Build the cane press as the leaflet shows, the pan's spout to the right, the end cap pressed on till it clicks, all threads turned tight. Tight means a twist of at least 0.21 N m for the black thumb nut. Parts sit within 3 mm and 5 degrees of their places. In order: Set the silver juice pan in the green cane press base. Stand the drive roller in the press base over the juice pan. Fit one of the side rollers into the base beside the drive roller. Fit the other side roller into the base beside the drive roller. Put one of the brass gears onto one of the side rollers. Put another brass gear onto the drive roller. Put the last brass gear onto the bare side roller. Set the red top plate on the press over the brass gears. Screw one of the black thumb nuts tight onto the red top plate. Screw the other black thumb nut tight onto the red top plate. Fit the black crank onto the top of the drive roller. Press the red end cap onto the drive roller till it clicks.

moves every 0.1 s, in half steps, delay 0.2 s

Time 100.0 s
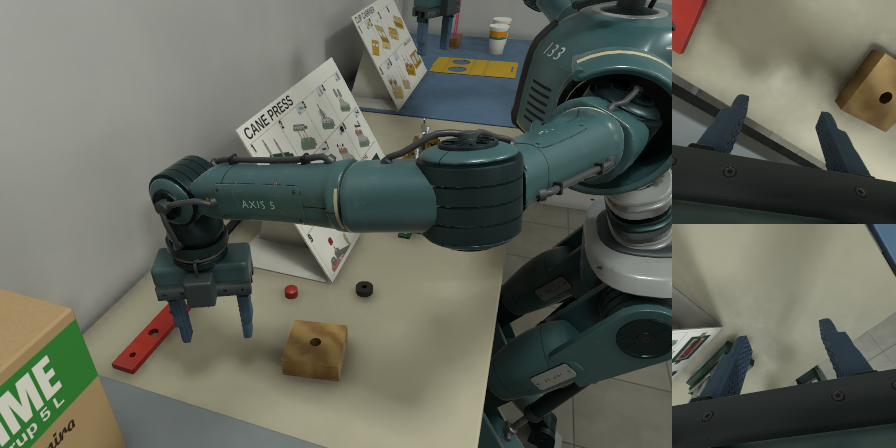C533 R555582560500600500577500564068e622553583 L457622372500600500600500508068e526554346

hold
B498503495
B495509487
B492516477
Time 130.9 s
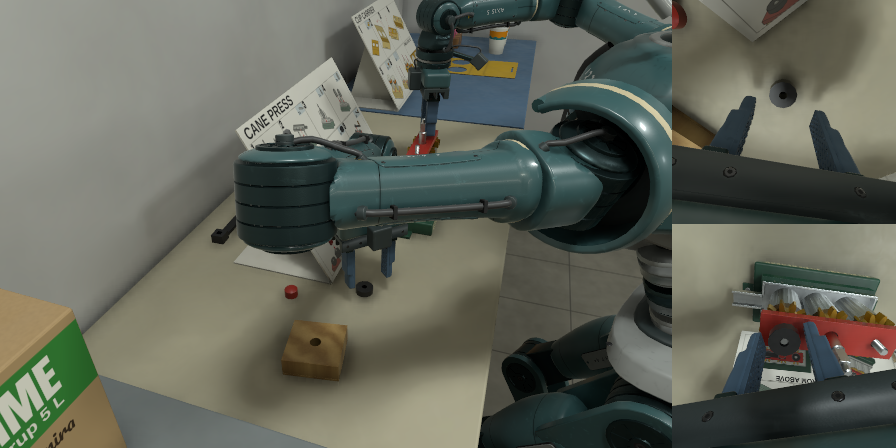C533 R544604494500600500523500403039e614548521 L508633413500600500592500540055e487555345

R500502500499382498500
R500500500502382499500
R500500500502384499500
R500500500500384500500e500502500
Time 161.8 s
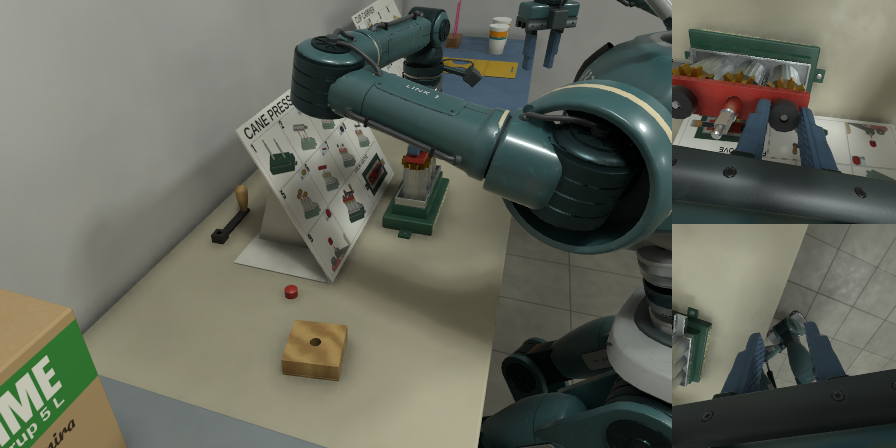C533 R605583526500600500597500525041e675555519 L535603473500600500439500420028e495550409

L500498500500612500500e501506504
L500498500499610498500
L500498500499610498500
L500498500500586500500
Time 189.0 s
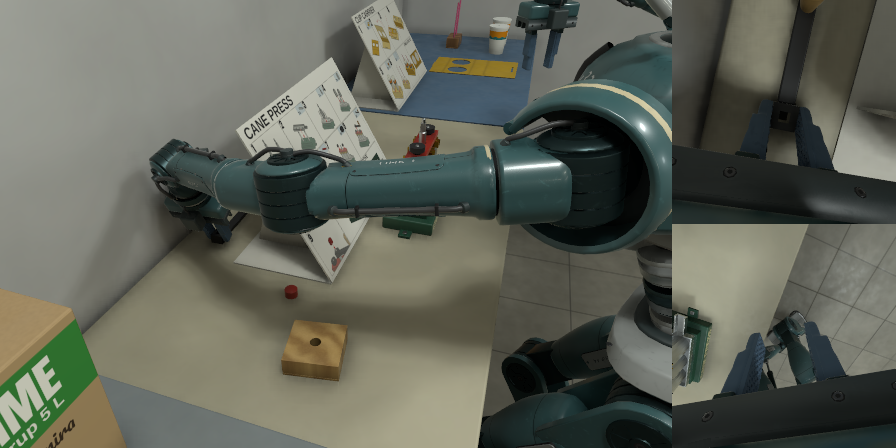C533 R605583526500600500597500525041e675555519 L439640456512591539595500470023e484574383

L503436492
L503426492
L501420491
L501418491
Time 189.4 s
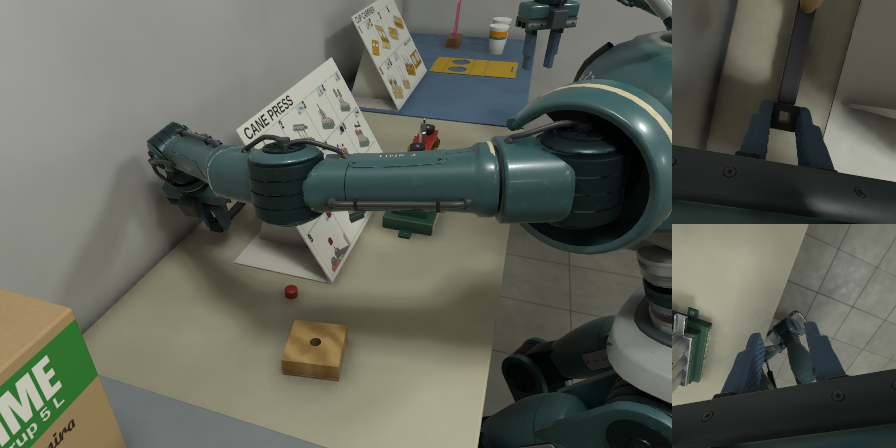C533 R605583526500600500597500525041e675555519 L440627455512591539595500470023e483568378

L503418490e499460485
L503418492e500458489
L503416490
L501418491
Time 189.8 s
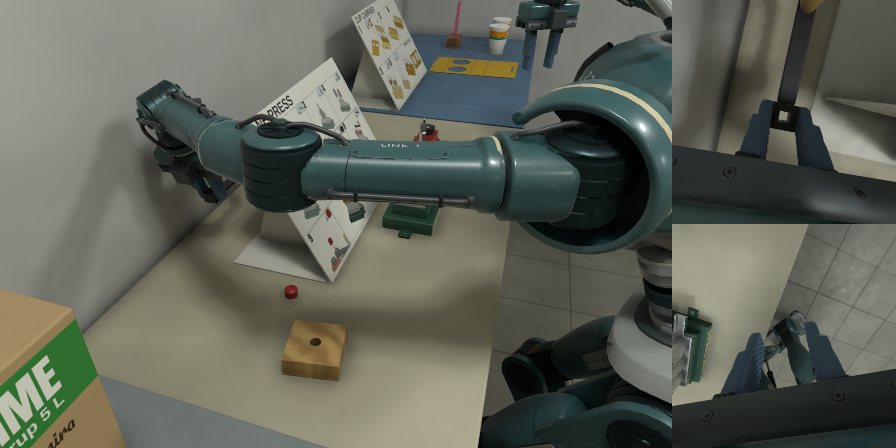C533 R605583526500600500597500525041e675555519 L440609453512591539595500470023e483559375

L502416493
L503418492
L503418492
L502418493
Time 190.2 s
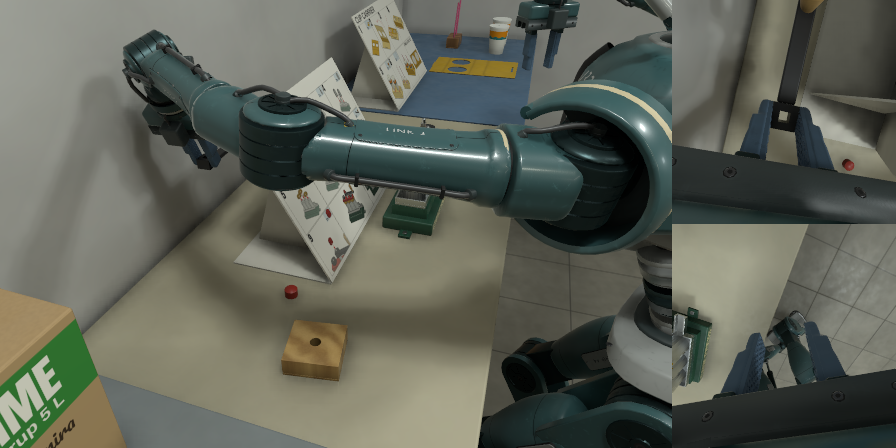C533 R605583526500600500597500525041e675555519 L441594451512591539595500470023e484552375

L503418492e507460512
L516422496e510458503
L533428502
L558446512500502500500
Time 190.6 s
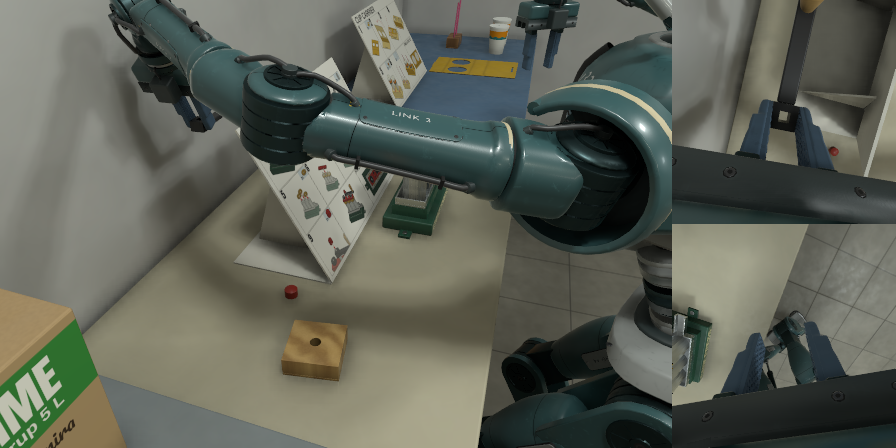C533 R605583526500600500597500525041e675555519 L442576450513591539595500470023e485544376

L586466523
L604484531500502500500
L609492533e503490480
L610498535e503488490
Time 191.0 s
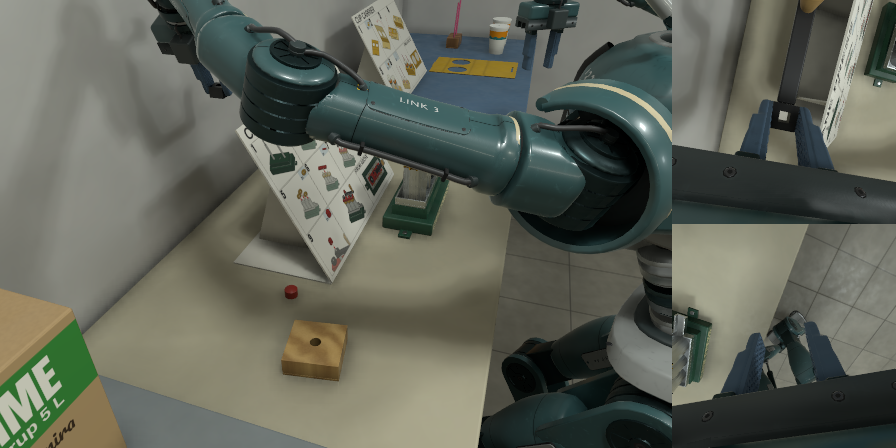C533 R605583526500600500597500525041e675555519 L459566454512591539595500469023e486541371

L610504537e503490501
L609510538499502498500e502492512
L606518541e503494520
L604526542e504494526
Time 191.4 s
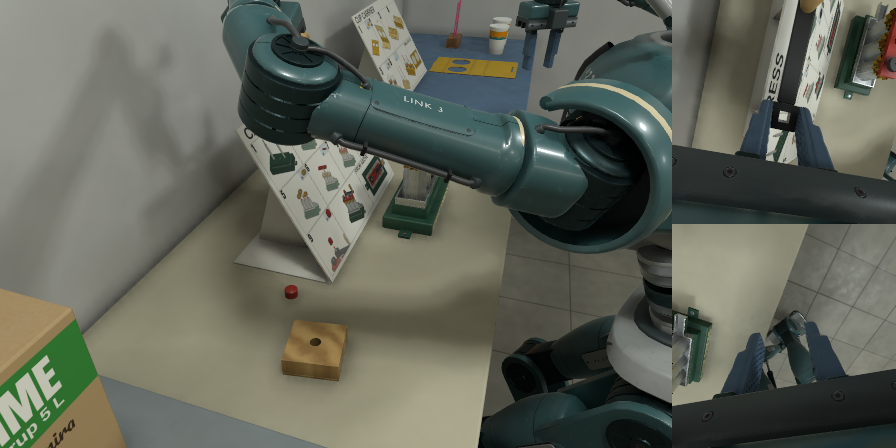C533 R605583526500600500597500525041e675555519 L480566462512592538595500469023e487539371

L600534543502502499500e504496533
L598538544e505496541
L596540545e508496548
L596540543500502500500e512494555
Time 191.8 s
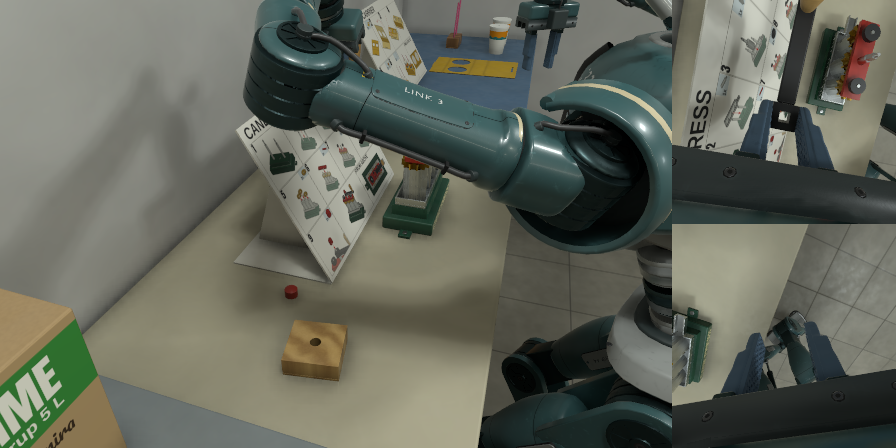C533 R605583526500600500597500525041e675555519 L502572471513591538595500468023e488538378

L596542543e515498561
L596542543e520494565
L594540543
L583534537
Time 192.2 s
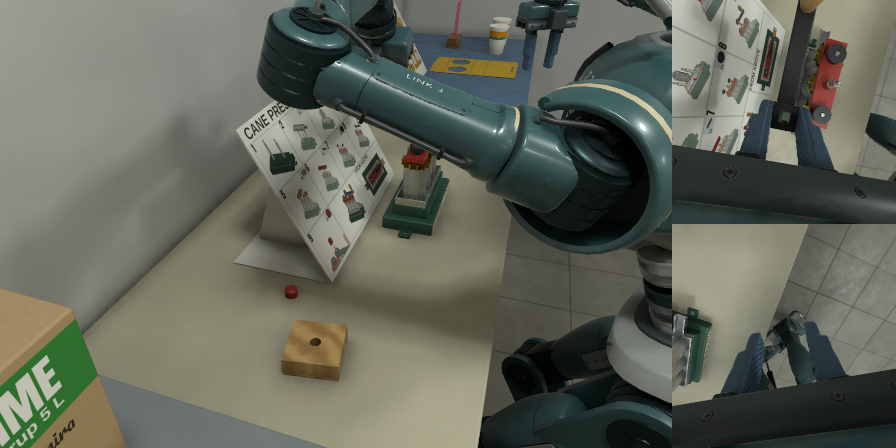C533 R605583526500600500597500525041e675555519 L526582482513592538594500467023e491536392

L566528528
L541516518
L516506509
hold
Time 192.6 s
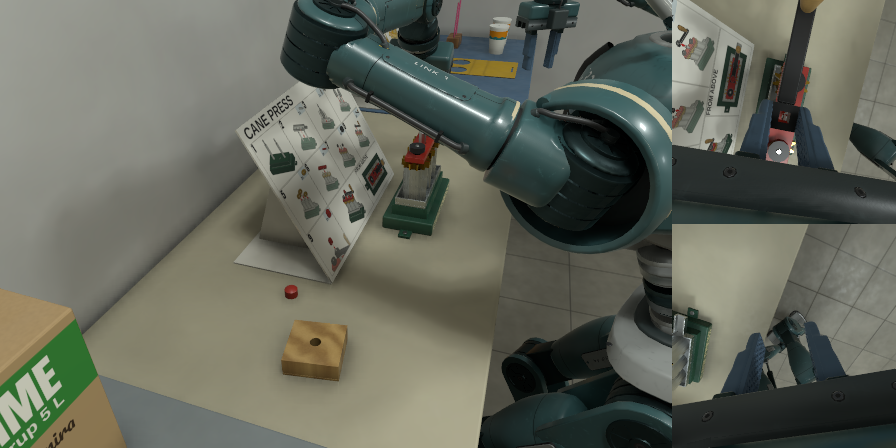C533 R605583526500600500597500525041e675555519 L540588489513592538594500467023e496536403

hold
hold
hold
L495500487500504500500
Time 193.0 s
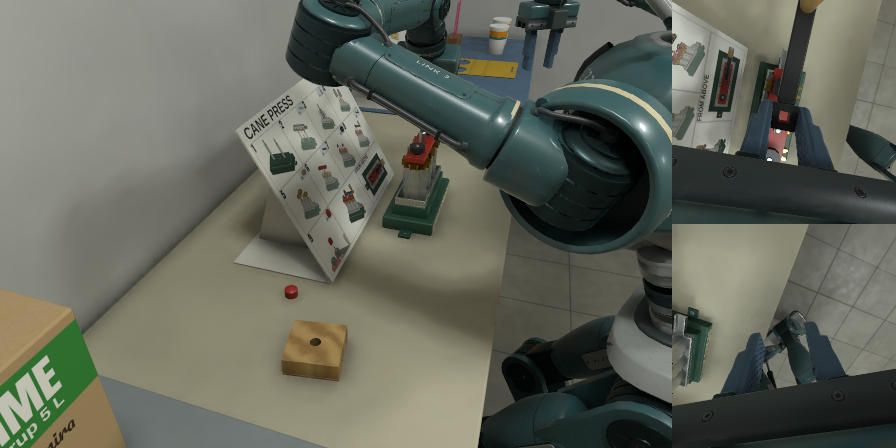C533 R605583526500600500597500525041e675555519 L540589489513591538594500467023e496536403

L491500476502506499500
L493502475502506499500
L496506484
L497510493
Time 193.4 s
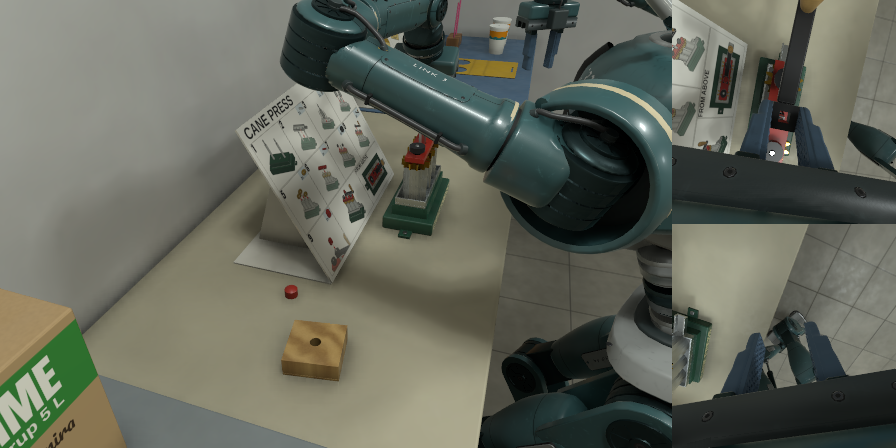C533 R605583526500600500597500525041e675555519 L539589485515591538593500464023e494537399

L497514499
L500514500e500500500
L500514500e501500502
L500516500e498504501
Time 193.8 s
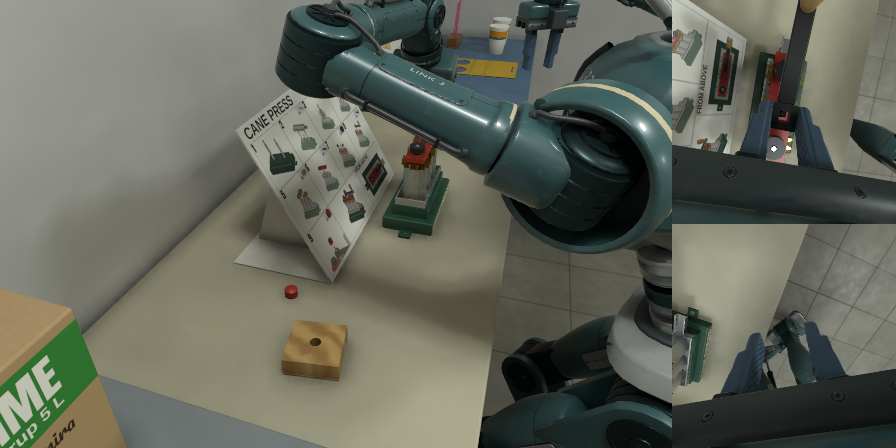C533 R605583526500600500597500525041e675555519 L539592484515591538593500463023e493538399

L500522500e499508503
L499522498
L499516498
L499508498
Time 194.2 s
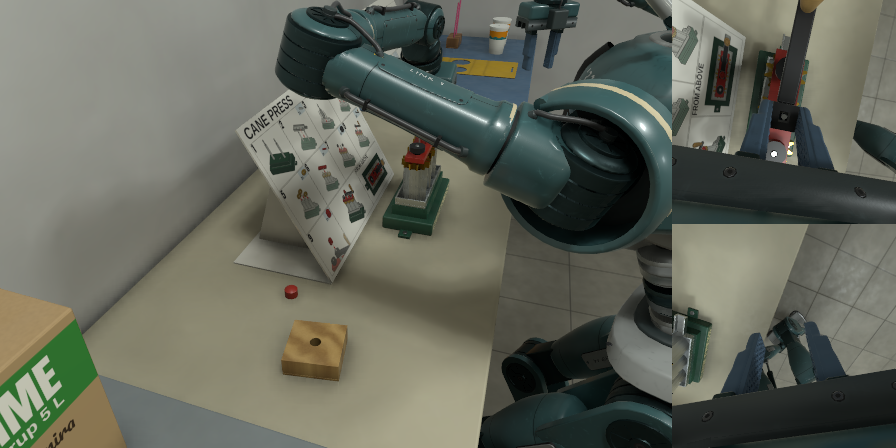C533 R605583526500600500597500525041e675555519 L539596485515591538593500463023e493540399

hold
hold
hold
L499500498499494498500
L499500498499488498500
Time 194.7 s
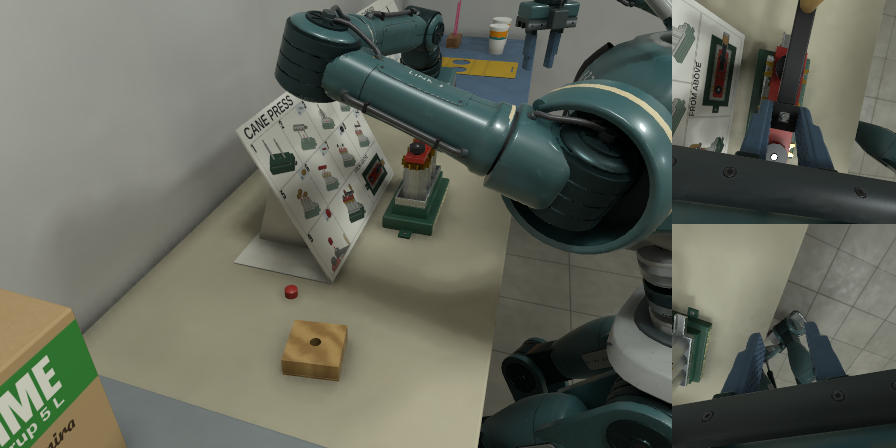C533 R605583526500600500597500525041e675555519 L539597485515591538593500463023e493540399

L499498498498486501500
L499498498499484503500
L499498498500488500500
hold
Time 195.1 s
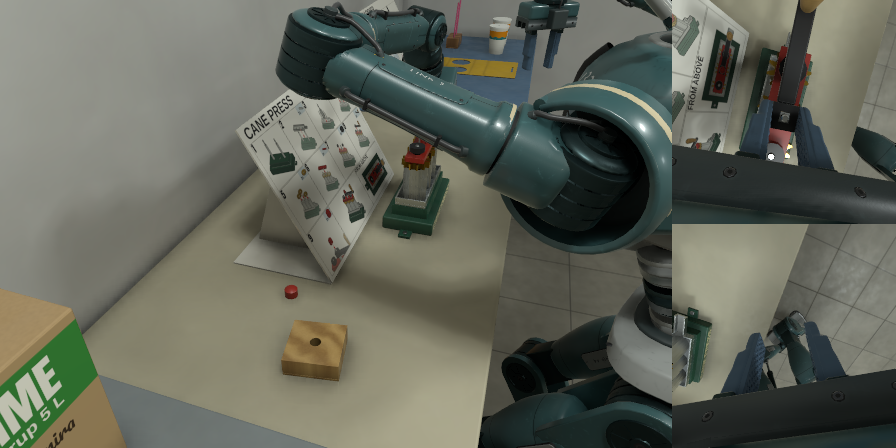C533 R605583526500600500597500525041e675555519 L539597485511591539596500473023e493539400

L499498498500502500500
L501498497498506501500
L501498497500508500500
L501498497500508500500
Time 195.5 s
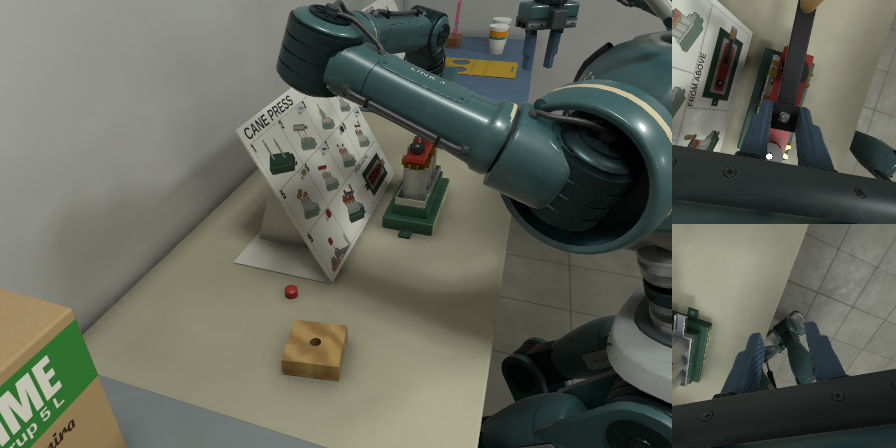C533 R605583526500600500597500525041e675555519 L539597485512591539596500472023e493539400

L499498498500508500500
L499498498500508500500
hold
hold
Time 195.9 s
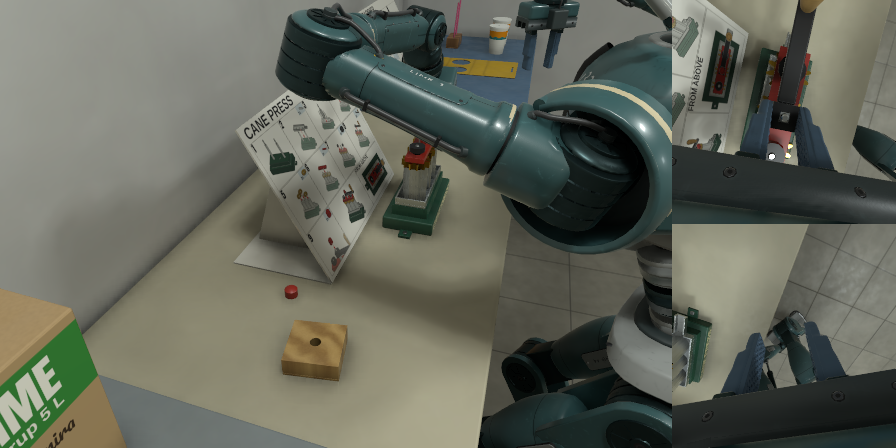C533 R605583526500600500597500525041e675555519 L539597485514591539594500467023e493540399

L499498498498500501516
hold
hold
hold
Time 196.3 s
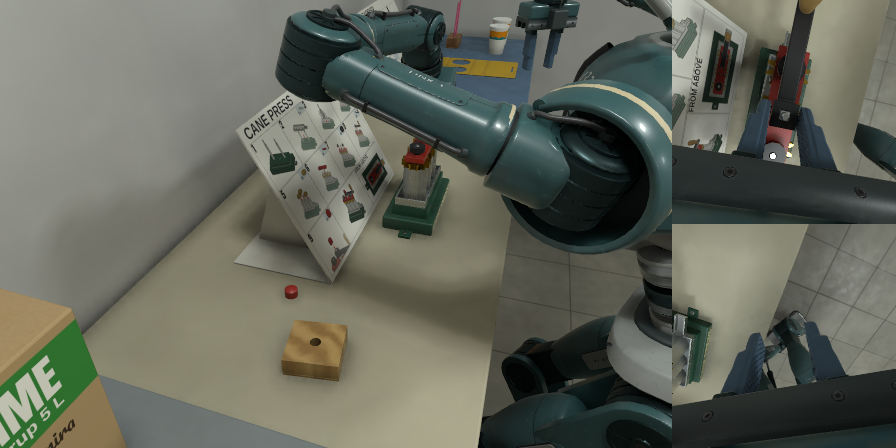C533 R605583526500600500597500525041e675555519 L539597484514592538594500467036e493540399

L500496500
L500474500
L497454493500500500506
L485468454498502501500e489480455
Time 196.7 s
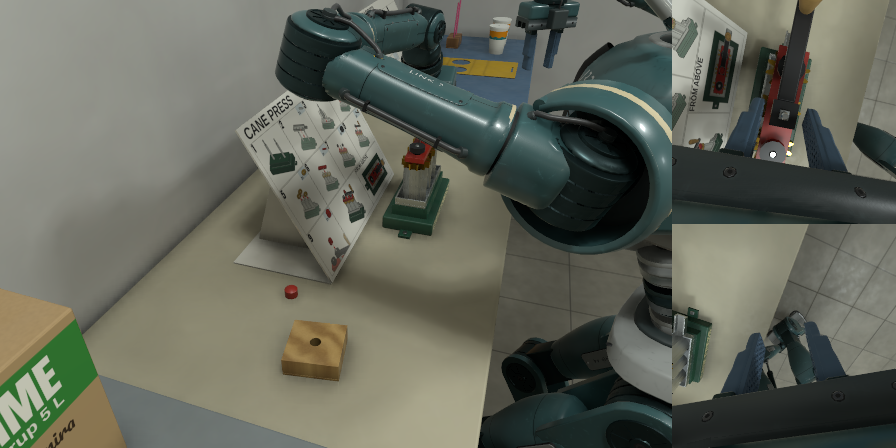C533 R605583526500600500597500525041e675555519 L539595484514591538594500467039e493539399

L471496417496502501500
L463514397494502502500
L459520393493504503500
L457522392493504503500e479522395
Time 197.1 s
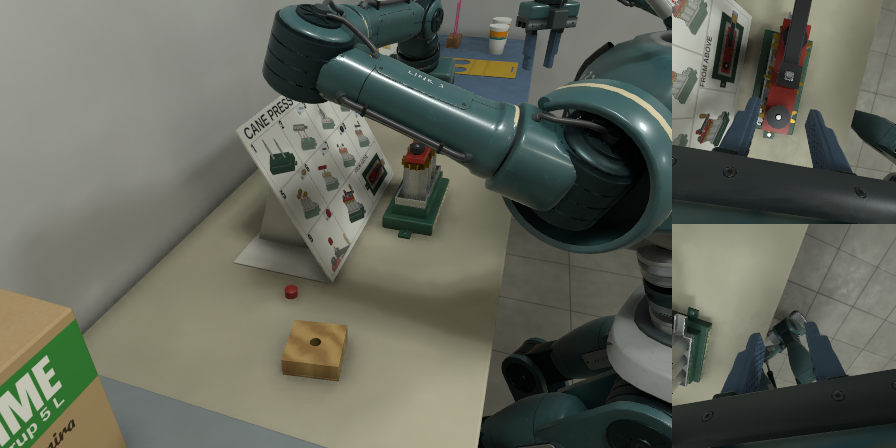C533 R605583526500600500597500525041e675555519 L532592466513593535594500465045e489538385

L455524393493502503500e488520391
L447522400493502503500
L438520406493502503500
L427518415490504502500
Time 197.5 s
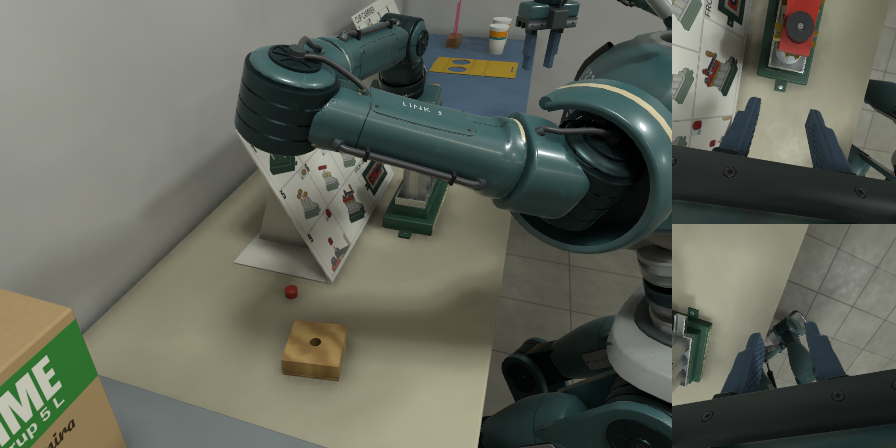C533 R605583526500600500597500525041e675555519 L522597444512594531593501464045e486543361

L416518421490504502500
L408516432493502503500
L403514441493502505500
L396512447493502505500e518516452
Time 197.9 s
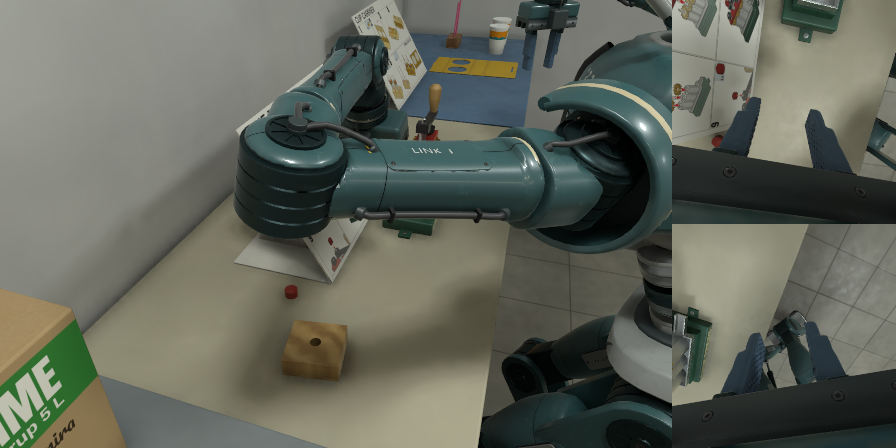C533 R605583526500600500597500525041e675555519 L504600428511596525592500462045e489552341

L396514452493502503500
L404526457493502503500
L416542464493502503500
L444564476
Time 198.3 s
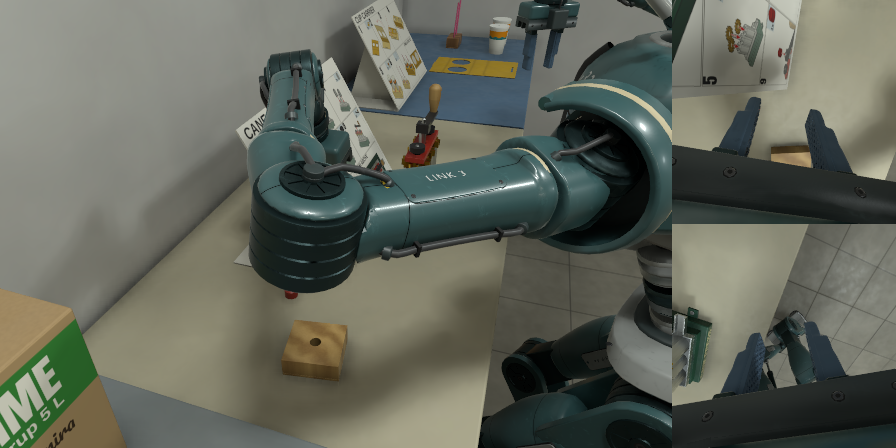C533 R605583526500600500597500525041e675555519 L485604419510597521592499460045e492556333

L472582489499500503500
L490590495
L497588499
L503578501
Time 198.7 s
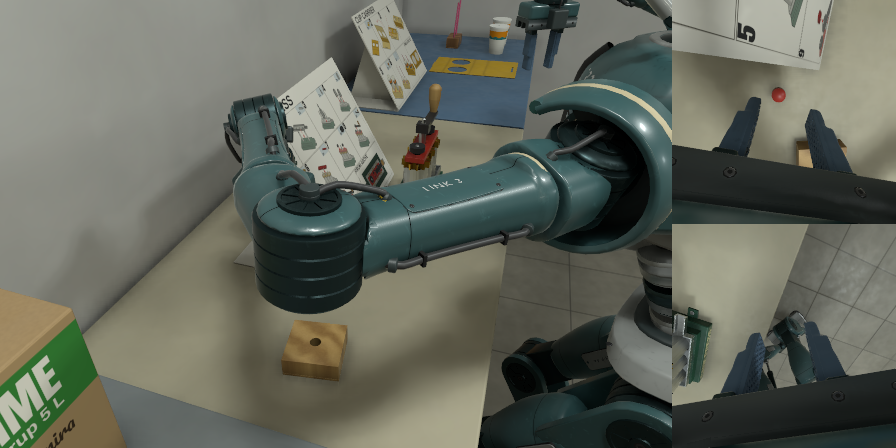C533 R605583526500600500597500525041e675555519 L477620415509598519591500460045e492560332

L501560502e495506510
L500534500e498498505
hold
hold
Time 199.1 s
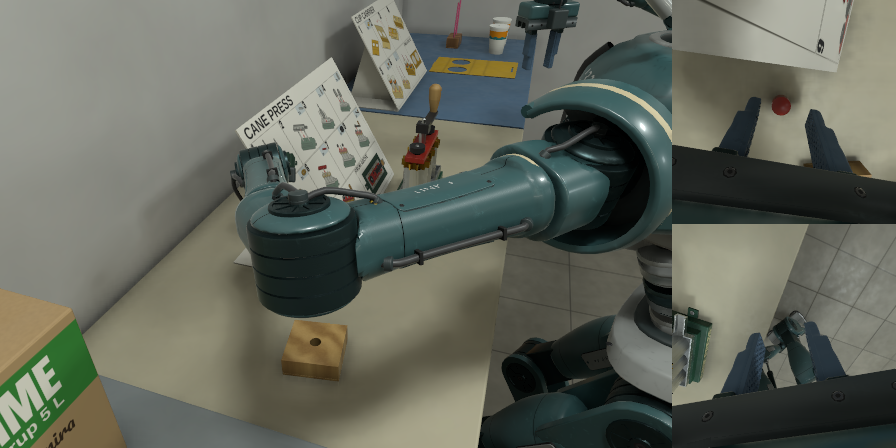C533 R605583526500600500597500525041e675555519 L477633415508598519591500460045e491561334

hold
L498516501
L496532501
L497536499
